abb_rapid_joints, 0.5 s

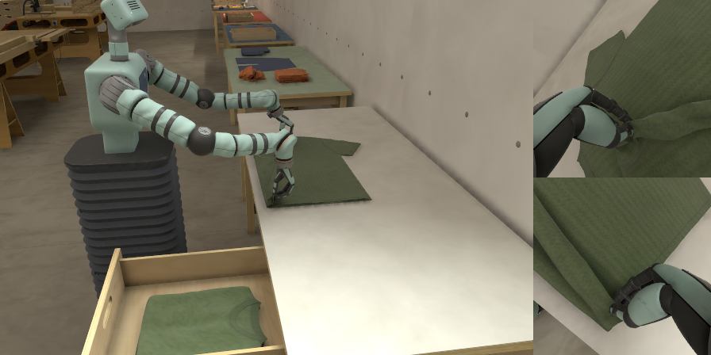R joints 59 38 -51 55 96 -98 52, 543 -265 848, -60 0 -80, 80 0 -60, 0, tips 14 37 102, 17 49 105, 4 48 105. L joints 54 17 -8 48 41 -79 32, 654 235 859, -15 0 -99, -99 -1 15, 0, tips 14 -38 103, 19 -49 105, 2 -42 103. Torso joints 298. Base. Camera 363 -1634 1594, 10 89 -44, 99 -12 -2
T_ROB_R: MoveAbsJ [58.6,38.2,-50.9,54.5,95.6,-98.1,52.2], vmax, fine, tool0;
T_ROB_R: g_MoveTo 0.0;
T_ROB_R: Set_thumb [14.0,36.7,102.4];
T_ROB_R: Set_index [17.1,49.2,104.7];
T_ROB_R: Set_middle [3.7,48.2,104.5];
T_ROB_L: MoveAbsJ [53.7,17.1,-7.8,47.6,40.5,-78.9,32.3], vmax, fine, tool0;
T_ROB_L: g_MoveTo 0.0;
T_ROB_L: Set_thumb [13.8,-37.6,102.9];
T_ROB_L: Set_index [18.6,-48.8,105.5];
T_ROB_L: Set_middle [1.5,-42.1,103.1];
Set_torso [297.5];
Set_base [0.0,0.0,0.0];

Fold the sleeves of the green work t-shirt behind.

T_ROB_R: MoveAbsJ [60.5,34.7,-51.1,46.6,96.6,-99.4,48.5], vmax, fine, tool0;
T_ROB_R: Set_thumb [18.0,66.8,83.3];
T_ROB_R: Set_index [16.4,26.6,93.1];
T_ROB_R: Set_middle [3.9,37.6,99.3];
T_ROB_L: MoveAbsJ [58.3,16.3,-9.0,35.0,39.4,-70.5,27.5], vmax, fine, tool0;
T_ROB_L: Set_thumb [17.8,-68.1,83.4];
T_ROB_L: Set_index [15.7,-23.4,92.2];
T_ROB_L: Set_middle [3.9,-34.2,98.5];
Set_base [0.1,0.0,0.0];
